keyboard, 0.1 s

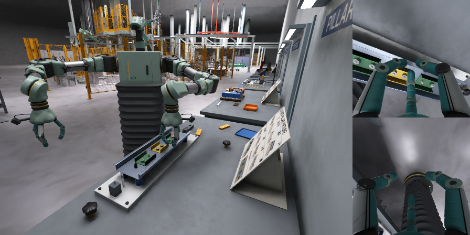R -582 356 704, 0 100 0, -30 0 95, 69, tips 0 -42 147, 37 21 147, -37 21 146. L -18 368 709, 0 100 -1, 43 -1 -90, 22, tips 0 19 147, 16 -9 147, -16 -10 147. Base. Camera 492, 0 33 94, 100 -1 0

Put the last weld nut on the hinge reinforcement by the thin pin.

L> d25 r1 w15 e1 x1
